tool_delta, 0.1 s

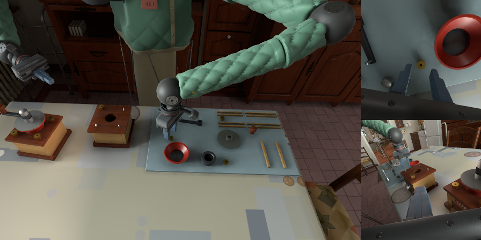R -478 532 654, 84 22 -50, -52 0 -86, 0. L -17 661 515, 0 100 0, -52 0 -86, 36. Base. Camera 716, 2 75 66, 100 -3 0

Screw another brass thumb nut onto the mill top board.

R500500500500500500501 L502500517 B500500500
